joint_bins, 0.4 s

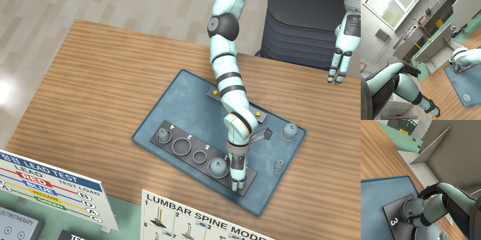R joints 65 18 -37 44 48 -62 44, 695 -131 48, 0 0 -100, 100 8 0, 48, tips 12 9 105, 20 69 105, 5 70 106. L joints 127 49 -86 100 116 -95 109, 495 25 415, 0 0 -100, -100 0 0, 81, tips 13 10 103, 18 -89 104, 3 -90 105. Torso joints 254. Camera 991 -110 1103, -37 -21 -90, -26 96 -11

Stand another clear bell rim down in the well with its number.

127 133 135 172 134 81 159 144 128 130 128 128 127 128 128 126 128 128 128 128 128 128 128 128 255 128 128 128 128 128 128 128 128 128 128
